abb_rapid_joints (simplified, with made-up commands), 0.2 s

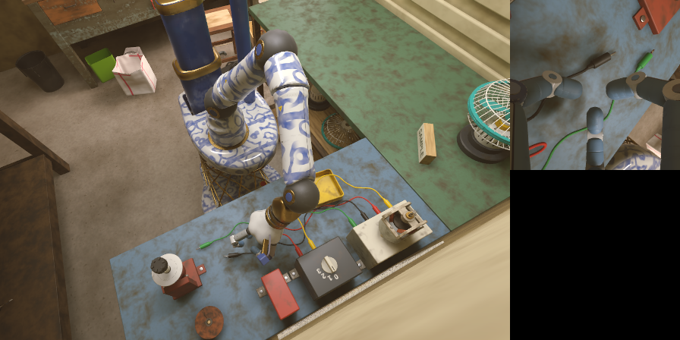R joints -38 35 -52 96 -8 61 155, 509 -130 51, -9 -54 -83, -92 -27 28, 27, tips 0 -22 132, 18 10 132, -18 10 132. Torso joints 403. Base. Camera 713 -155 775, -47 18 -86, 45 89 -7
MoveAbsJ [-37.8,35.0,-51.8,96.3,-7.6,61.1,154.6], v10, fine, tool0;
g_MoveTo 26.8;
Set_thumb [0.0,-22.3,132.3];
Set_index [18.2,10.1,132.1];
Set_middle [-18.2,10.5,132.0];
Set_torso [402.8];
Set_base [0.0,0.0,0.0];

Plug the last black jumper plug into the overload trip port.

MoveAbsJ [-36.6,38.8,-52.0,91.8,-4.4,66.2,159.5], v100, fine, tool0;
g_MoveTo 21.7;
Set_thumb [0.0,-20.3,131.3];
Set_index [14.2,8.1,130.1];
Set_middle [-14.2,8.5,130.0];
Set_base [0.1,0.0,0.0];
